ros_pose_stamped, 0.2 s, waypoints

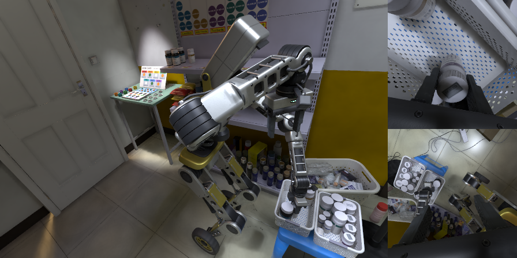R 340 -135 1111, 0 0 -100, -70 -71 0, 70. L 408 95 473, 0 -1 -100, 51 -86 1, 43. Base. Camera 424 -638 1448, -55 64 -53, 81 57 -15
right_pose: {position: {x: 0.3397, y: -0.1346, z: 1.1108}, orientation: {x: -0.926, y: 0.379, z: 0.000, w: 0.001}}
right_gripper: {position: 0.0705}
left_pose: {position: {x: 0.4077, y: 0.0952, z: 0.4732}, orientation: {x: 0.965, y: 0.262, z: 0.002, w: 0.004}}
left_gripper: {position: 0.0425}
base: {forward: 0.0000, left: 0.0000, turn_left: 0.000}

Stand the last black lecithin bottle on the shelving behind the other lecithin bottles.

right_pose: {position: {x: 0.3398, y: -0.1346, z: 1.1107}, orientation: {x: -0.926, y: 0.379, z: 0.000, w: 0.001}}
left_pose: {position: {x: 0.4074, y: 0.0950, z: 0.4882}, orientation: {x: 0.965, y: 0.263, z: 0.002, w: 0.003}}
left_gripper: {position: 0.0326}
